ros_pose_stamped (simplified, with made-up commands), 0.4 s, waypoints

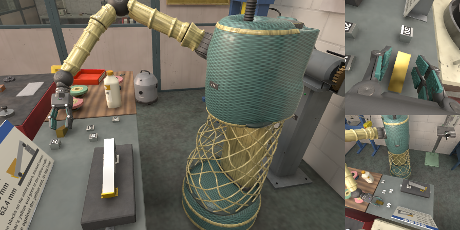R 880 -240 43, 29 67 -68, 92 -39 0, 56. Camera 835 693 598, -43 -73 -53, -87 50 2
pose: {position: {x: 0.8796, y: -0.2396, z: 0.0433}, orientation: {x: -0.766, y: -0.505, z: -0.332, w: 0.219}}
gripper: {position: 0.0560}

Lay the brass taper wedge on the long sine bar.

pose: {position: {x: 0.8796, y: -0.2389, z: 0.0352}, orientation: {x: -0.766, y: -0.505, z: -0.333, w: 0.218}}
